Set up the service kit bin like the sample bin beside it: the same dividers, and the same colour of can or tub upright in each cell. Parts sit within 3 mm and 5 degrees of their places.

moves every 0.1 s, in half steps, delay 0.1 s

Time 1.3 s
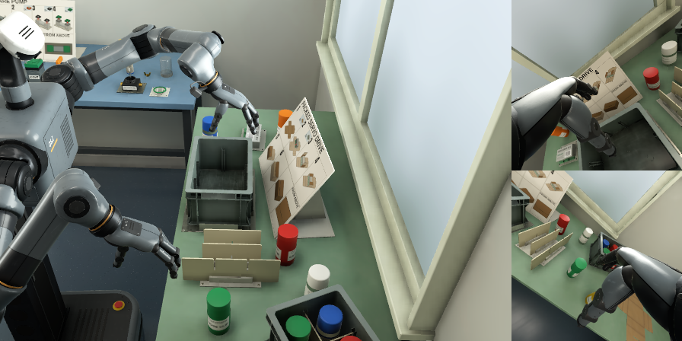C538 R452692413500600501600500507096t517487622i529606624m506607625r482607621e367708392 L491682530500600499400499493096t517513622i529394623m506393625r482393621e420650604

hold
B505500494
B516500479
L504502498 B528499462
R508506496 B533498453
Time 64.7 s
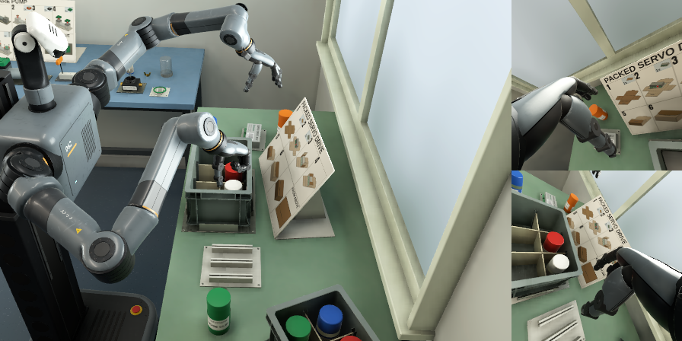C538 R494699494508599492574499568049t517502623i528591625m506544575r487541567e432689413 L514682597500600500410500457096t517513622i529394623m506393625r482393621e414653627

R493516395
R493518395501502503500
R493518395503500503500e428494445
R494516395503500503500
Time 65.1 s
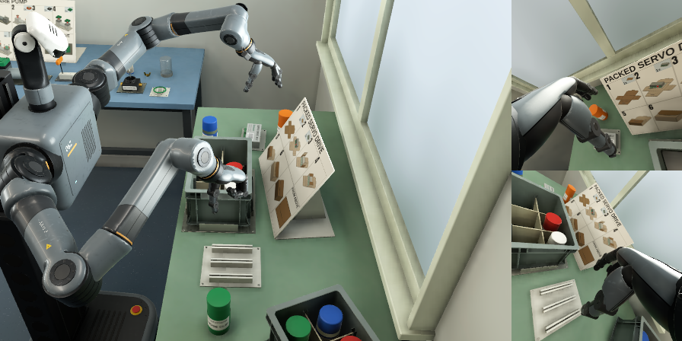C538 R492702471506600494574499567049t517502623i528591625m506544575r487541567e417691399 L514682597500600500410500457096t517513622i529394623m506393625r482393621e414653627

R494516395500502504500
R494518395500502504500
R496518398503500503500
R496522398503500503500
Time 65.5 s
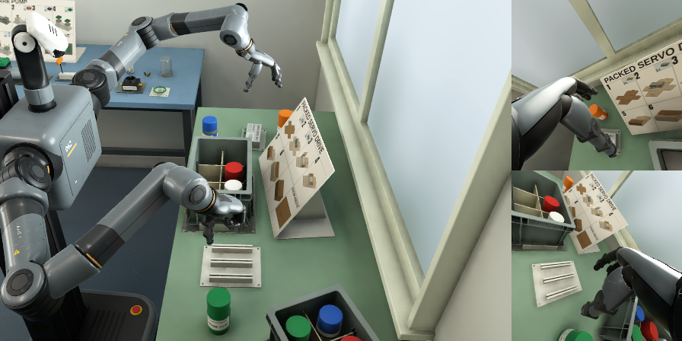C538 R491706448504600496575500566049t517502623i528591625m506544575r487541567e402689389 L514682597500600500410500457096t517513622i529394623m506393625r482393621e414653627

R493530399502502505500
R494536406502502505500
R495540424
R498540449501500503500
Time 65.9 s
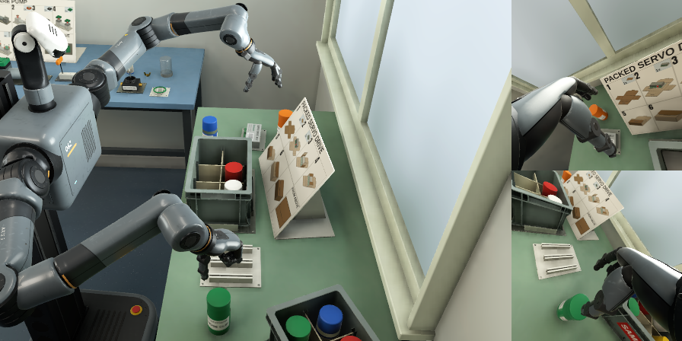C538 R490713427501600499575500566049t517502623i528591625m506544575r487541567e391688385 L514682597500600500410500457096t517513622i529394623m506393625r482393621e414653627

R498534473
R499522491
R499512497500502500500
R500506500
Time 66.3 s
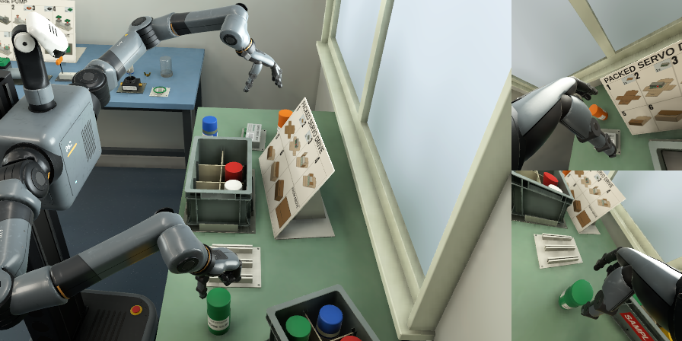C538 R489719421500600500575500566049t517502623i528591625m506544575r487541567e387690385 L514682597500600500410500457096t517513622i529394623m506393625r482393621e414653627

hold
hold
hold
R503514497
R508530497
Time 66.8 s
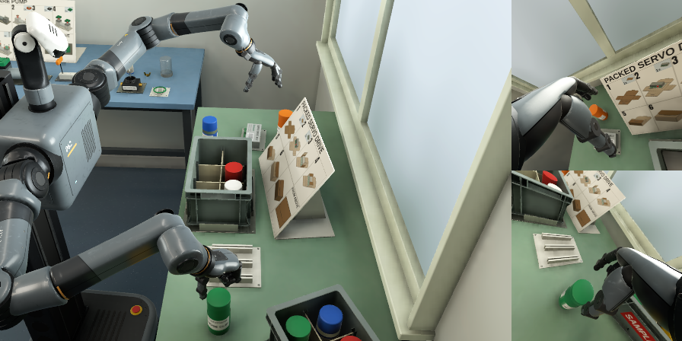C538 R489720421500600500576500565049t517502623i528591625m506544575r487541567e387690385 L514682597500600500410500457096t517513622i529394623m506393625r482393621e414653627

R508538497
R506538496
R503536497
R500534500t500503500i500498500
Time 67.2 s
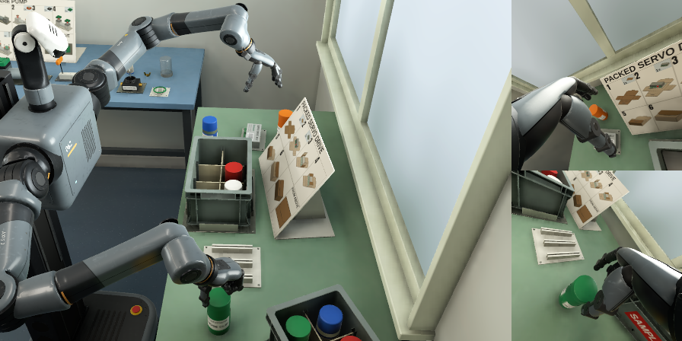C538 R491727420500600500576500565049t517502623i528591625m506544575r487541567e388694386 L514682597500600500410500457096t517513622i529394623m506393625r482393621e414653627

R497530501t500509500i499492500
R500526500t500512500i499489500
R500516500t500511500i499489500
Rt500501500i500499500
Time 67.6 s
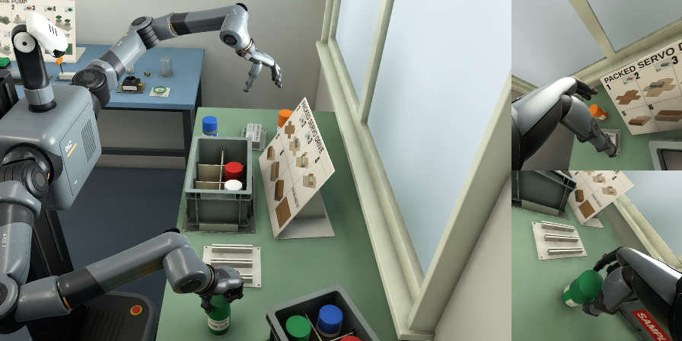C538 R491734420500600500576500565038t517509624i527583625m506544575r487541567e387696386 L514682597500600500410500457096t517513622i529394623m506393625r482393621e414653627

Rt501511499i499489498m500500498r500500498
Rt502526496i498475495m500500497r500500497
Rt503536492i497467491m500500497r500500497
Rm500500497r500500497
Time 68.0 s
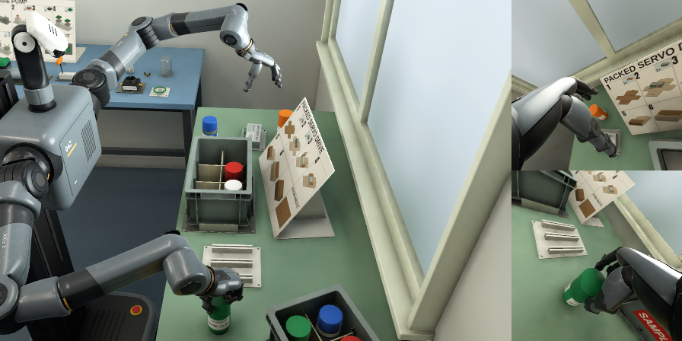C538 R491735420500600500576500565032t515513623i527579625m506544573r487541565e387696386 L514682597500600500410500457096t517513622i529394623m506393625r482393621e414653627

Rt507539489i497463488m500500497r500500497
Rt508537490i497464489m500500497r500500497
R500496500t508533492i497467491m500500497r500500497
R500478500t508530493i497470492m500500497r500500497
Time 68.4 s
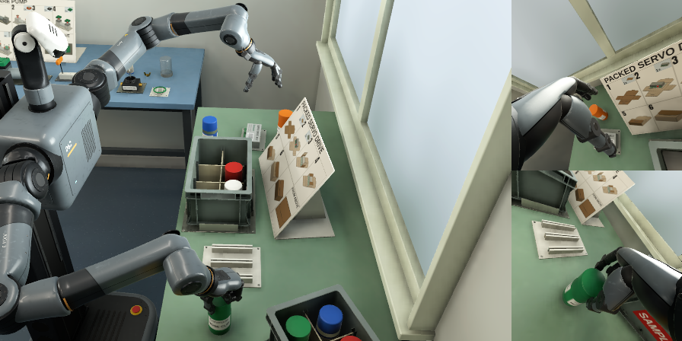C538 R491735420500600500576500565031t513514623i526579625m506544569r487541561e387696386 L514682597500600500410500457096t517513622i529394623m506393625r482393621e414653627

R500452500t508527495i498473494m500500497
R499426506t507524496i498475495m500500497r500501498e507470494
R499406513t506522496i498477495e515462496
R497400523t504521497i498478496m500501498r500501499e520462498
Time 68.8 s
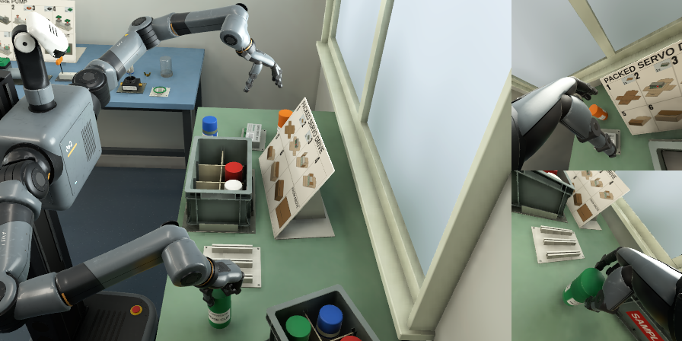C538 R491725421500600500576500565032t516514624i527580625m506544565r487541558e388693386 L514682597500600500410500457096t517513622i529394623m506393625r482393621e414653627

R495402537r500501499
R494414556500498500500t504524496i498475495r500501499
R492424570t504526495i498474494
R490442585t504528494i498473493
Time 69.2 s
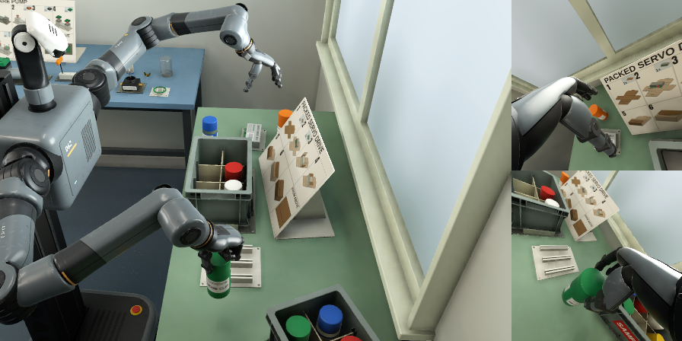C538 R490704429500600500575500566033t516513624i526579625m506545563r486542557e393686386 L514682597500600500410500457096t517513622i529394623m506393625r482393621e414653627

R489456593
R488472599
R489482602
R487486603
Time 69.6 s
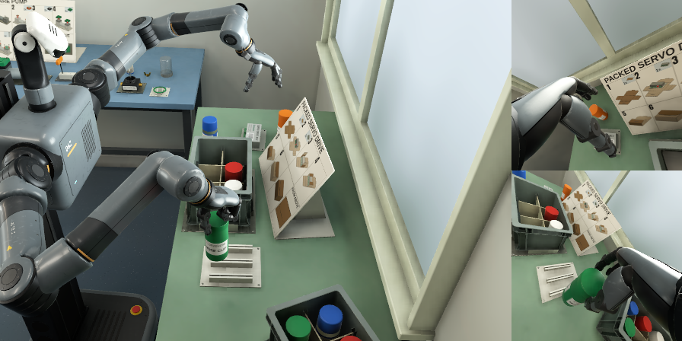C538 R488694449500600499575500566032t515514624i526579625m506545563r486543557e402684389 L514682597500600500410500457096t517513622i529394623m506393625r482393621e414653627

R487488603503498499500
R486490605
R486490605
R487488603t506526495i498474494
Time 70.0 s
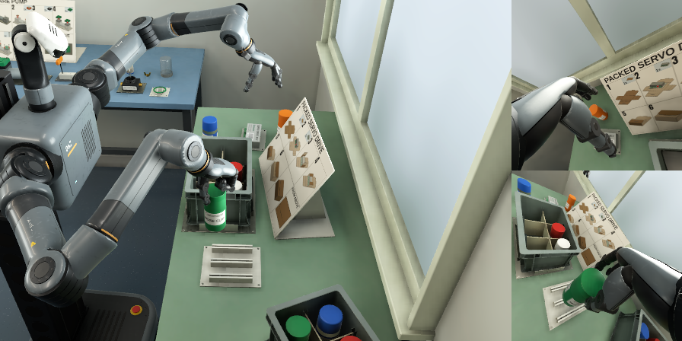C538 R485692472500600500575500566032t515514623i526579625m506545563r486543557e414685395 L514682597500600500410500457096t517513622i529394623m506393625r482393621e414653627

R488488604
R488488604
R487488603502498501500
R487488603
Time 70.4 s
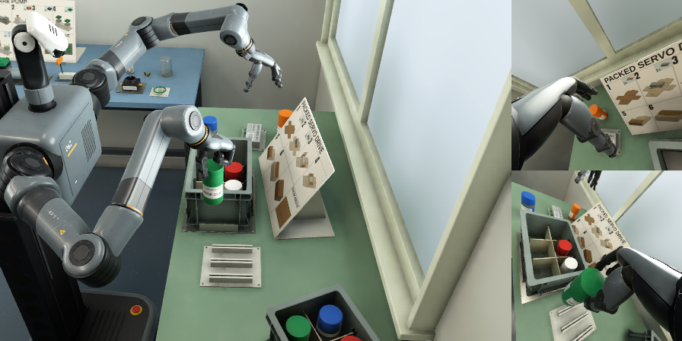C538 R482690496500600499575501566032t517513624i526579625m506545563r486543557e428683407 L514682597500600500410500457096t517513622i529394623m506393625r482393621e414653627

R487490603
R486490605
R487488603
R487488603503498499500
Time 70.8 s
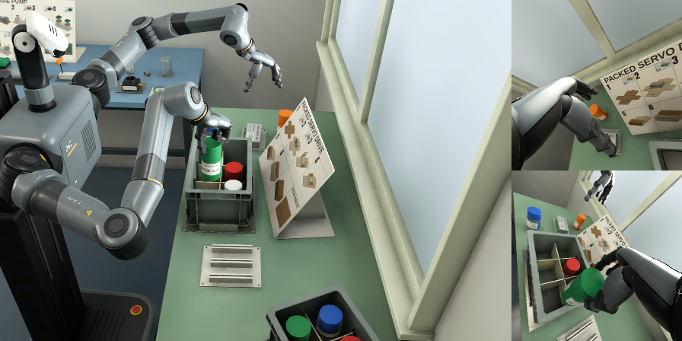C538 R480688519499600499574501567032t517513624i526579625m506545563r486543557e440680423 L514682597500600500410500457096t517513622i529394623m506393625r482393621e414653627

R487490603
R487492603
R488494606
R488502604
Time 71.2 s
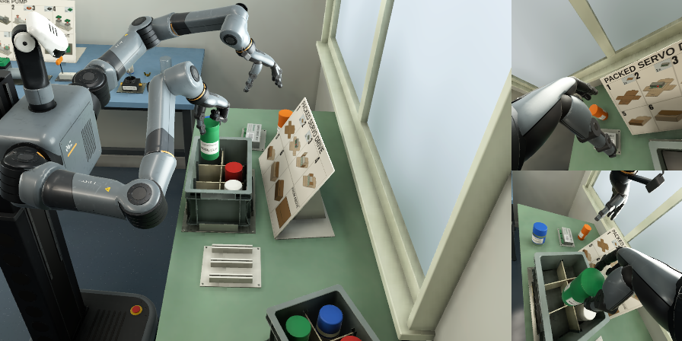C538 R477686542500600499574501568032t517513624i526579625m506545563r486543557e447675442 L514682597500600500410500457096t517513622i529394623m506393625r482393621e414653627

R489510597t503527495
R490520580503498499500
R493528558
R496526529
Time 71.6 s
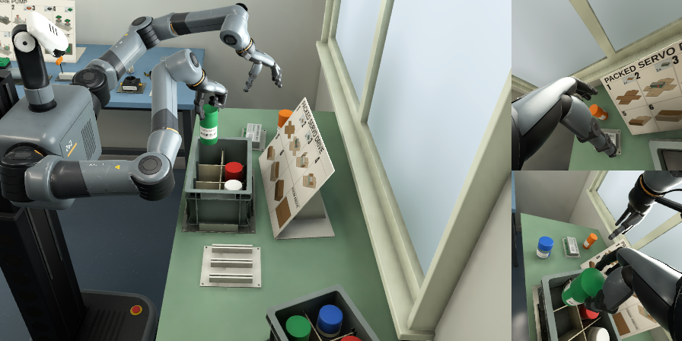C538 R474688563500600499573501568032t516514624i526579625m506545563r486543557e448672461 L514682598500600500410500457096t517513622i529394623m506393625r482393621e414653627

R500518511
R500510500
R501506498
R500502500
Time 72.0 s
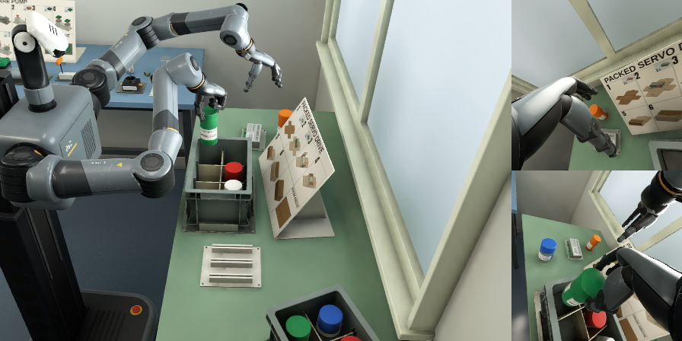C538 R474693567500600500573500568032t515514624i526579625m506545563r486543557e448674464 L514682597500600500410500457096t517513622i529394623m506393625r482393621e414653627

hold
Rt506526495i498475494
hold
hold
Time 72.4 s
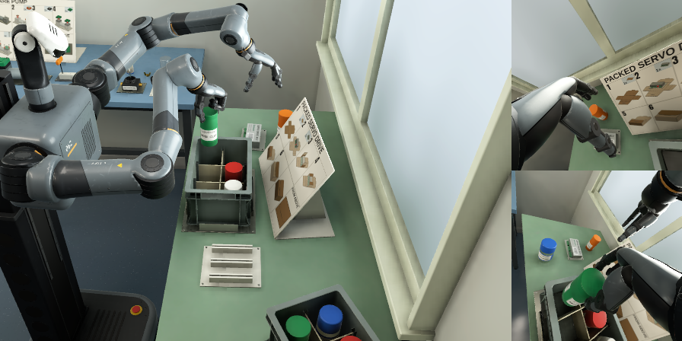C538 R474694567500600500573500568032t516513624i526579625m506545563r486543557e448674464 L514682598500600500410500457096t517513622i529394623m506393625r482393621e414653627

hold
R497512497e502498494
R496528494
R497544497
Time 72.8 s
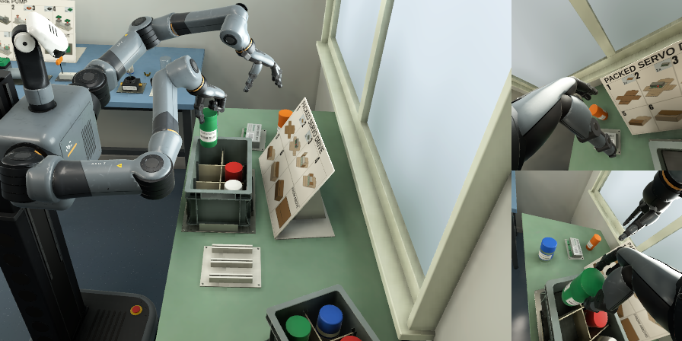C538 R474696567500600500573500568032t517513624i526579625m506545563r486543557e448674463 L514682598500600500410500457096t517513622i529394623m506393625r482393621e414653627

R499558497
R500566500t504527495i498474494
R500568500
R497566501
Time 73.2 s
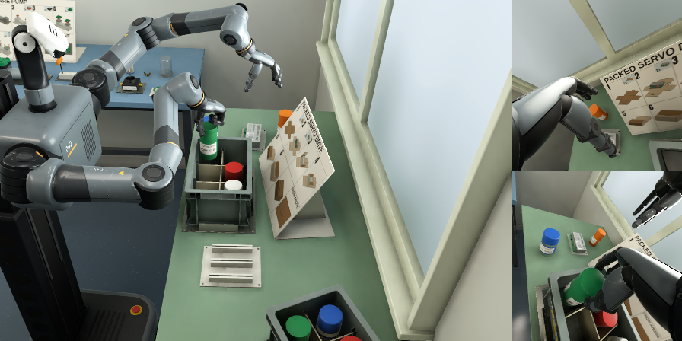C538 R474709567500600500573500568032t517513624i526579625m506545563r486543557e448680461 L514682598500600500410500457096t517513622i529394623m506393625r482393621e414653627

R497566501
R498564499
R498558499
R498542499
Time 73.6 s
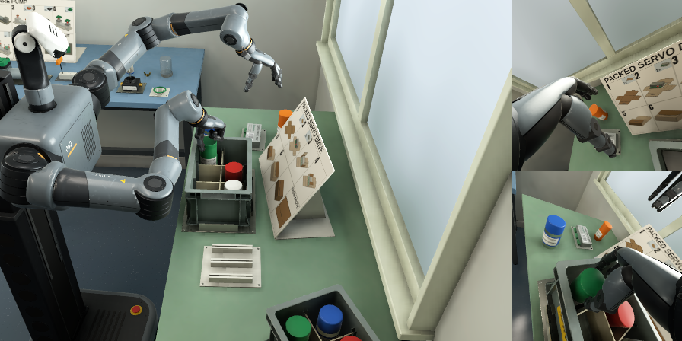C538 R474722567500600500573500568032t516513624i526579625m506545563r486543557e447688460 L514682598500600500410500457096t517513622i529394623m506393625r482393621e414653627

R500526500
R499518502
R497514501
R498508499
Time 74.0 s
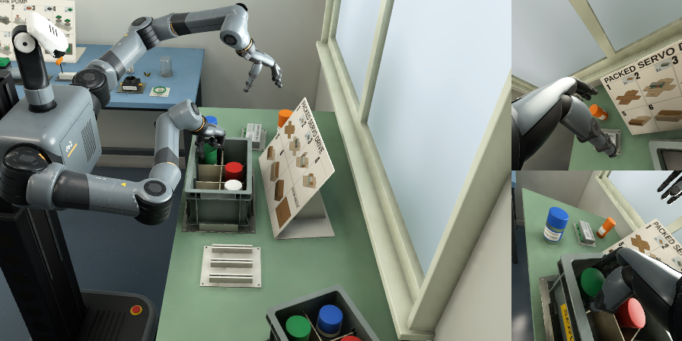C538 R474730567501600500573500568032t516513624i526579625m506545563r486543557e446691459 L514682598500600500410500457096t517513622i529394623m506393625r482393621e414653627

R501502498e501494498
R501500498
R500500500
hold
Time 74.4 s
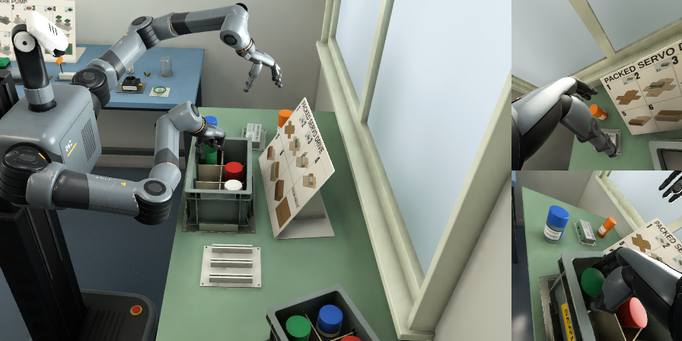C538 R474731567501600500573500568032t516513624i526579625m506545563r486543557e446691459 L514682598500600500410500457096t517513622i529394623m506393625r482393621e414652627

hold
hold
Rt502514498i499487498
Rt501500500i500499500
R498496499t500499500i500501500
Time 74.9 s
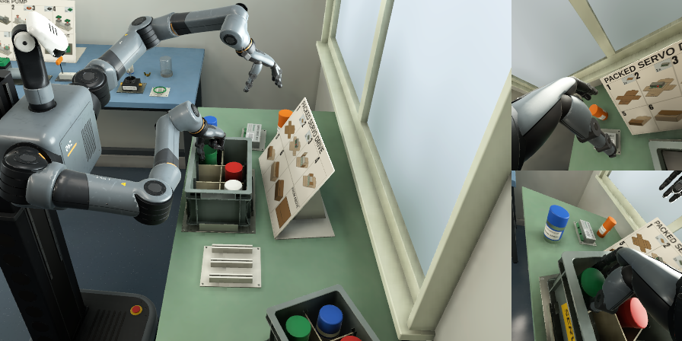C538 R474731567501600500573500568033t516513624i527580625m506545563r486543557e446691459 L514682598500600500410500457096t517513622i529394623m506393625r482393621e414653627

Rt500499500i500501500
R500498500t500499500i500502500
Rt500498500i500502500
Rt500496500i500503500
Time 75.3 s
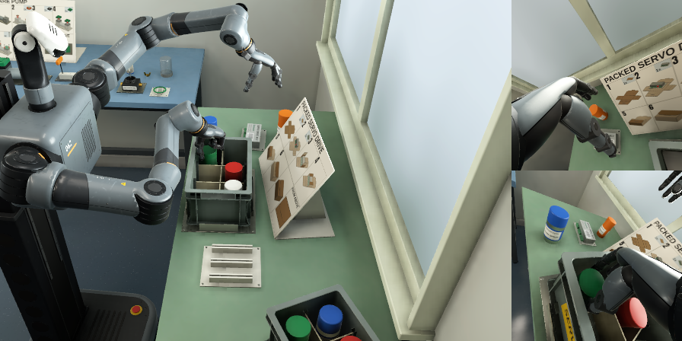C538 R474730567501600500573500568037t516511624i527582625m506545563r486543557e446691459 L514682598500600500410500457096t517513622i529394623m506393625r482393621e414653627

Rt500497500
Ri500501500m500499504r500499504
Rt501500500i500499500m500498507r500499505
Rt501502500i500498500m500499511r500498509
Rt500508500i499492500
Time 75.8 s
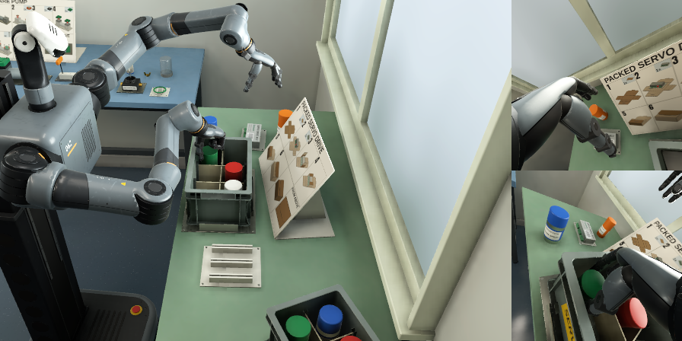C538 R474730567501600500573500568040t516507624i527584625m506544567r487542560e446691459 L514682598500600500410500457096t517513622i529394623m506393625r482393621e414653627

Rt500510500i500495500
Rt500503500i500499500
Rt501511499i499487498m500500499r500500499
Rt503525496i498472494m500500497r500500497
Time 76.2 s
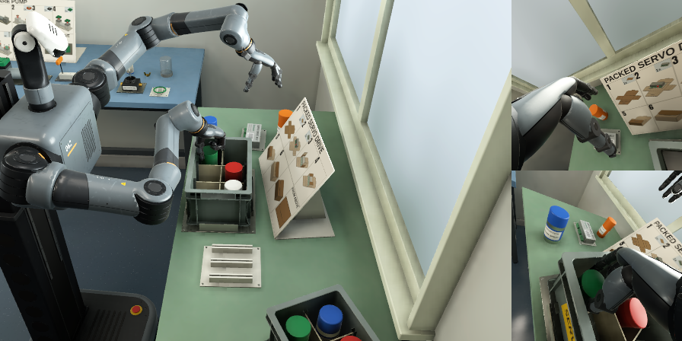C538 R474730567501600500573500568034t516512624i527582625m506544575r487540566e446691459 L514682598500600500410500457096t517513622i529394623m506393625r482393621e414653627

Rt504536491i497463488
Ri497464489m500500497r500500497
Rt505538490i497462488m500500497r500500497
Ri497463488m500500497r500500497
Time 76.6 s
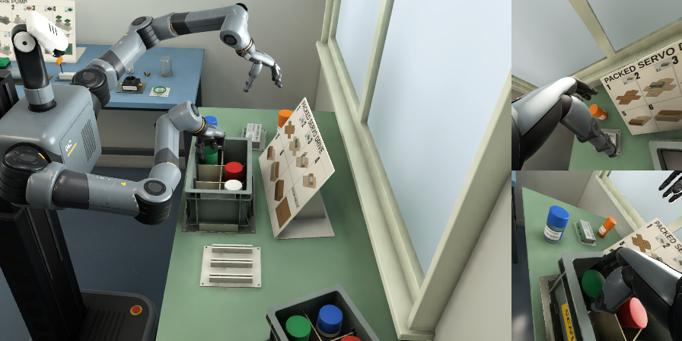C538 R474731567501600500573500568031t514513623i526579625m506544572r487540563e446691459 L514682598500600500410500457096t517513622i529394623m506393625r482393621e414653627

Rt507534491i497465489m500500497r500500497
Rt508528494i498470492m500500497r500500497
R500498500t508525496i498473494m500500497
R500496500t507523496i498476494m500500497r500501498
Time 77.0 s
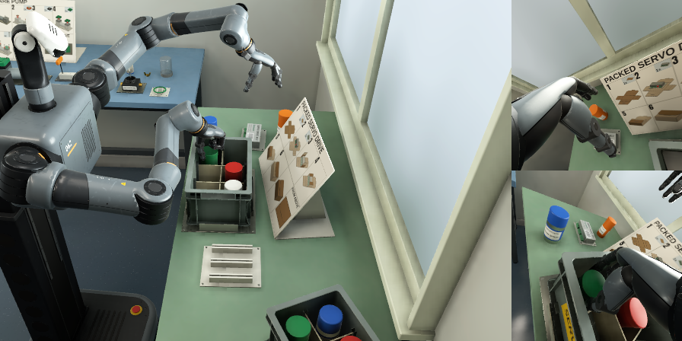C538 R474731567501600500573500568032t514513623i526579625m506544568r487540559e446691459 L514682598500600500410500457096t517513622i529394623m506393625r482393621e414653627

Rt505522496i498477495m500500497
R501498503t504522497m500501498r500501499
R501500503t504523496i498476495r500501499
R499502502t505526496i498474494m500501499r500501499
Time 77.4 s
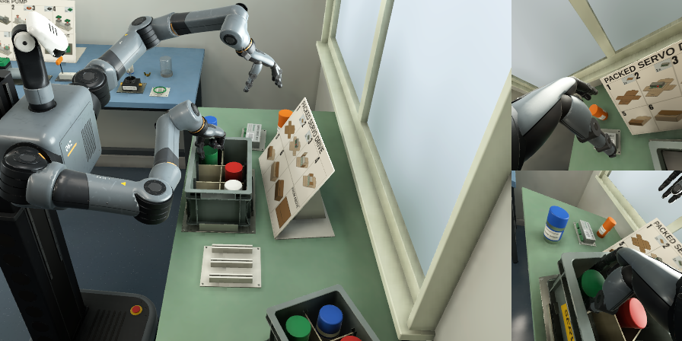C538 R474730567501600500573500568032t516513623i526579625m506544564r487541557e446691460 L514682598500600500410500457096t517513622i529394623m506393625r482393621e414653627

Rt505528495i498473493
R498502499t505529495i498471493r500501500
Rt505529494
hold
R500502500499500502500
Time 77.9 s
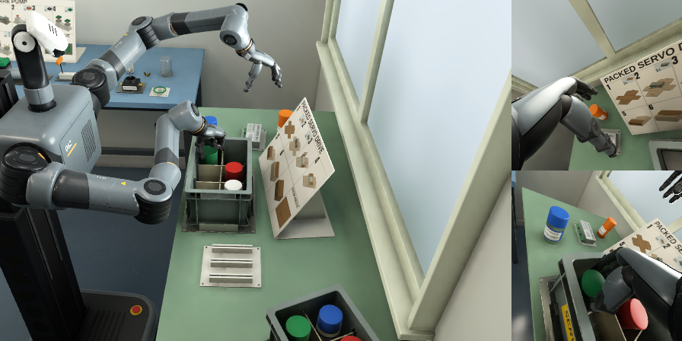C538 R474731567501600500573500568033t516513623i526579625m506545563r486543556e446691460 L514682597500600500410500457096t517513622i529394623m506393625r482393621e414653627

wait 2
Rt504521497i498478496
R501500498t501507499i499493499
Rt500499500i500501500
R500500500t500499500i500501500
Rt500499500i500501500
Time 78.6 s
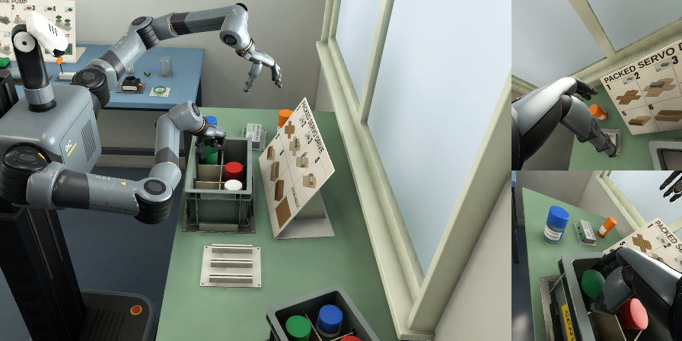C538 R474731567500600500573500568036t516511623i527581625m506545563r486543557e446691460 L514682598500600500410500457096t517513622i529394623m506393625r482393621e414653627

Rt500498500i500502500
Rt500497500i500503500
Ri500503500
Rt501498500i500501500m500499504r500498504
Rt501500500m500498507r500498506
R500496500t501501500m500498507r500498507
R500476500m500500506r500499505
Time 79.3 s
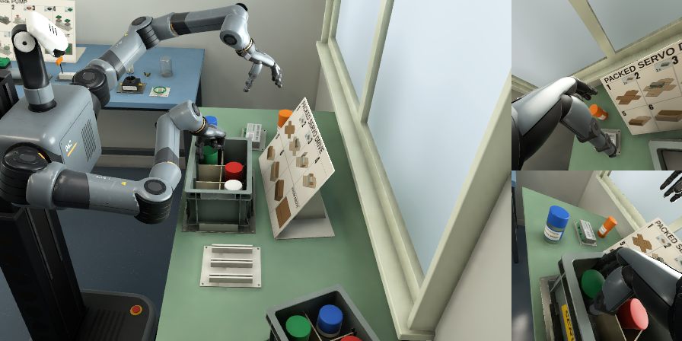C538 R474731567500600500573500568040t516507623i527584625m506544567r487541560e446691460 L514682598500600500410500457096t517513622i529394623m506393625r482393621e414653627

R499452497t500497500i500503500m500501505r500499504
R500426496t500494500i501506500
R501408494
R500402478500498500500e508450486
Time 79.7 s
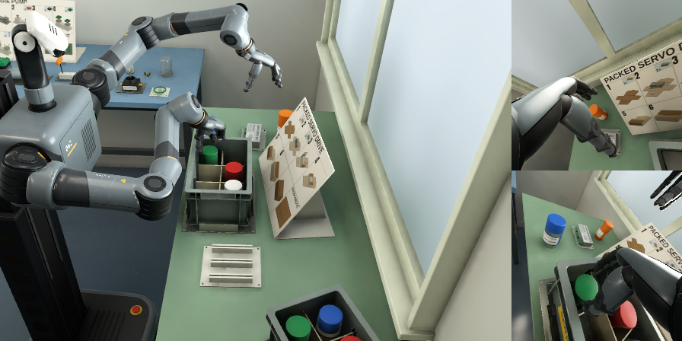C538 R474721567500600500573500568044t517505623i527587625m506544574r487540566e447687460 L514682598500600500410500457096t517513622i529394623m506393625r482393621e414653627

R501408457500496500500e507454468
R501428431500496500500i500501500
R501450411498494499500
R502474399498494499500
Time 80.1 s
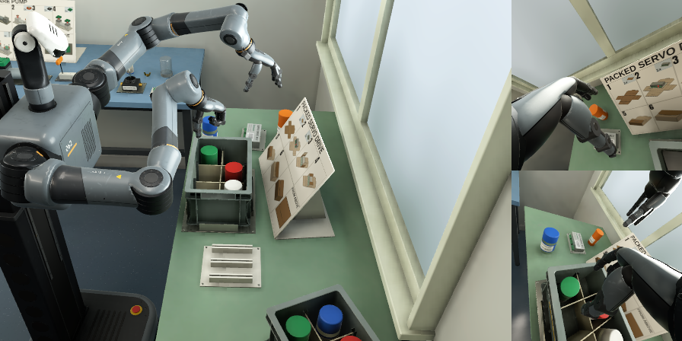C538 R474701558500600500572500570048t517502623i528590625m506544575r487540566e448679453 L514682598500600500410500457096t517513622i529394623m506393625r482393621e414653627

R502492392500494500500
R502504392499494502500
R502512392497496501500
R502516394497496501500
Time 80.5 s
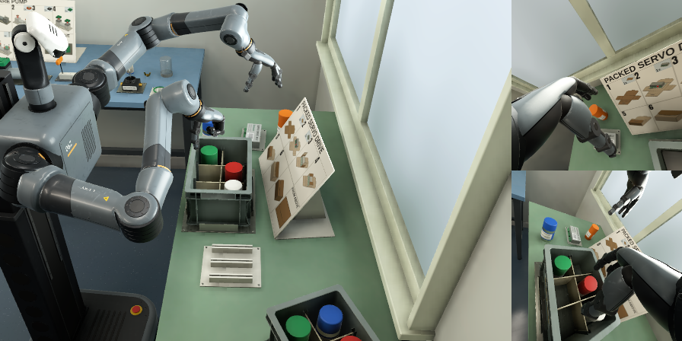C538 R474698538501600501569499573049t517502623i528590625m506544575r487540566e444682432 L514682597500600500410500457096t517513622i529394623m506393625r482393621e414653627

R500518393499496502500
R501518392499494502500e439508409
R502518392497494501500 Le498494499
R502516394497496501500
